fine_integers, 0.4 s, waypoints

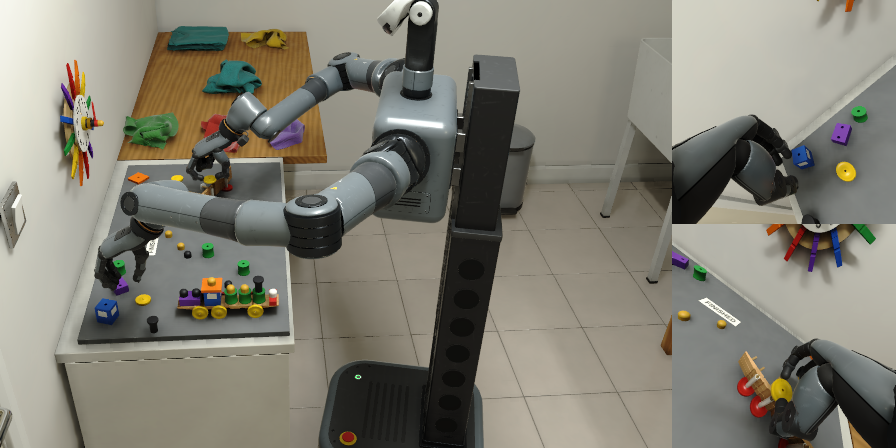R 571 -138 87, 1 0 -100, 99 16 1, 16, tips 17 24 108, 26 67 110, 6 45 65, -13 42 58. L 600 353 135, -1 0 -100, -98 -19 1, 25, tips 17 -26 123, 25 -67 125, 6 -67 124, -14 -67 121. Base. Camera 28 1480 1073, 10 -83 -55, -99 -14 3
57077,-13775,8748,20317,23862,77,1572,1718,2360,10824,2573,6660,10980,560,4505,6457,-1349,4248,5801,59976,35276,13515,24163,-20019,-96,2458,1693,-2601,12321,2532,-6693,12483,560,-6725,12429,-1439,-6723,12104,0,0,0

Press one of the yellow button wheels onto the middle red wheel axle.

56402,-14115,8233,20131,24173,-71,35,1896,3357,10425,2474,5465,10450,560,4508,6414,-1350,4253,5676,60034,35309,13445,24165,-20017,-103,2450,1699,-2611,12322,2538,-6698,12481,560,-6732,12425,-1431,-6730,12101,-1,0,4
